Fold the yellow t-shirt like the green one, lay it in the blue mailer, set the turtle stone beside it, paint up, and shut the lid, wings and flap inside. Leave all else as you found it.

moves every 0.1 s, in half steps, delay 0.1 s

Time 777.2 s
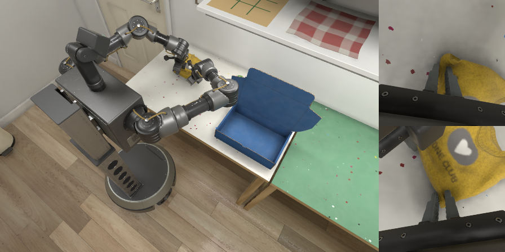C559 R504764491484584552572473564011e542690402 L479765509485596523533483593010e435670492

hold
hold
R500506500500500500497 L502506501499500502497
R501506503500500500497e499498502
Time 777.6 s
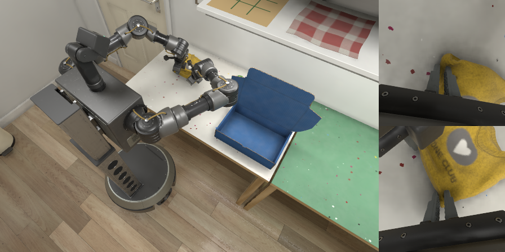C559 R504764491484584552572473564010e542690402 L479765509485596523533483593008e435670492

R501506503499500502497e499496502 L501506503
R500506500497500501500
R500506500
hold
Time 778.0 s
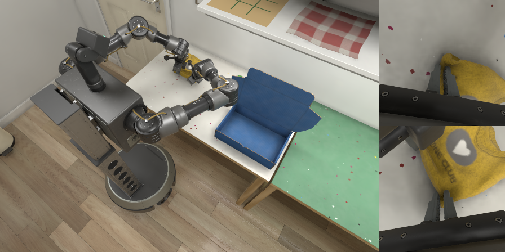C559 R504764491484584552572474564009e542689402 L479765509484596523533483593008e435670492

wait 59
R501504503 L501504503500500500500
R501496503501502498500 L501496503501500498500
R501488503503502497500 L501486503503502499500
R501480503503502497500 L501478503503502497500
